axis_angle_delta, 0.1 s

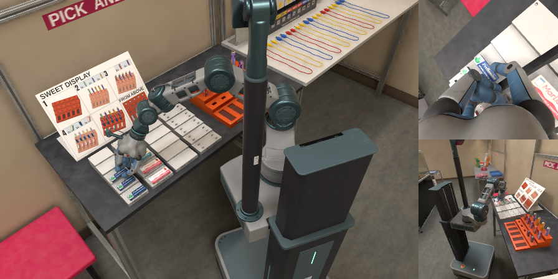R 282 537 897, -14 55 -82, 46 -70 -54, 0, tips 0 23 127, 20 0 161, 0 -18 94, -17 0 160. Base. Camera -615 424 1875, 68 -18 -71, -31 -95 -6

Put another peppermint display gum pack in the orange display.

position: 0.0 0.0 -0.3; rotation: -0.84 0.52 0.18 0.3; gripper: 0.0; thumb: 0.0 0.5 -0.6; index: -1.6 0.0 -0.7; middle: 0.0 -0.5 0.0; ring: 1.7 0.0 -0.9
base: 0.0 0.0 0.0
